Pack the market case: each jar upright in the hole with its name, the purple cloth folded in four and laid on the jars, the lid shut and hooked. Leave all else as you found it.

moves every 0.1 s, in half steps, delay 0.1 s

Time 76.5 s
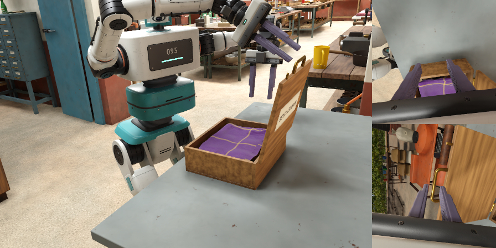C523 R571547467570555454454584530027e450512480 L564600538489598484584500445061e593550620

R511510492
R524520486
R527522482
R522516485500500500473
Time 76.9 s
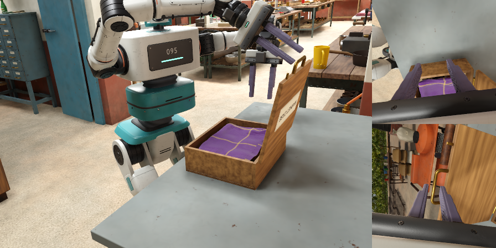C523 R573549465571554454455584530027e452514480 L564600538489598484584500445061e593550620

R513510492
hold
hold
hold
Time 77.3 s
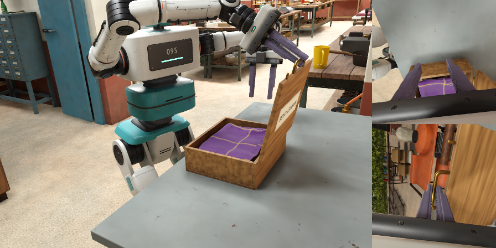C523 R577551463571554454455584530009e455516480 L564600538489598484584500445061e593550620

hold
R498498502
R484496510499500504500e489486504
R466492521503498509500e481478505
R444492536506498515500
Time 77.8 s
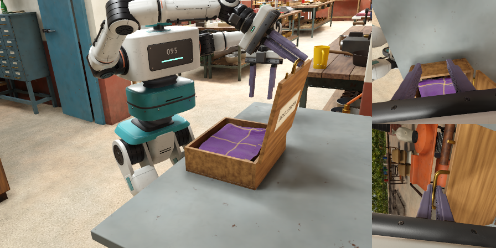C523 R575551464570555455455584531009e454515480 L564600538489598484584500445061e593550620

R428494548509500520500
R412500557511500522500
R403510564513498524500
R399522566514498526500
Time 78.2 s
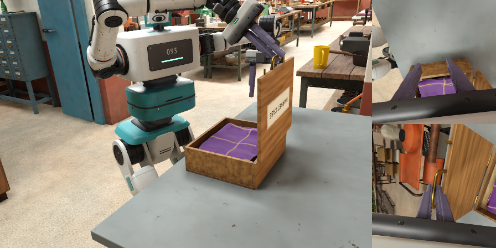C523 R560550474563566459445575537009e446509480 L564600538489598484584500445061e593550620

R401534564516498527500
R406546563516500527500e466490497
R408556559516500527500e472494498
R412566557516500527500e479502493
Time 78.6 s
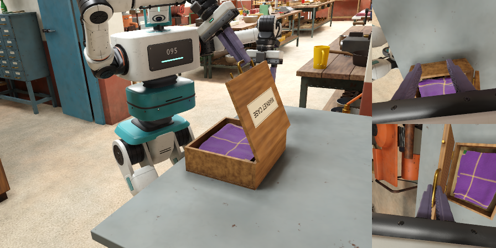C523 R539556488550580468433560544009e436506479 L564600538489598484584500445061e593550620

R417574554516500527500e488510488
R426582549516500525500e496514485
R433592544516500525500e502520484
R439598539518500525500e513528482
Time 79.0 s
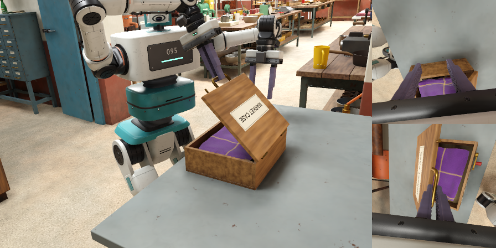C523 R521572499534591478423541549009e432508477 L564600538489598484584500445061e593550620

R446604534518502525500e521536479
R455608530516502525500e531540480
R464610525516502525500e537544481
R475600516515502521500e537544483
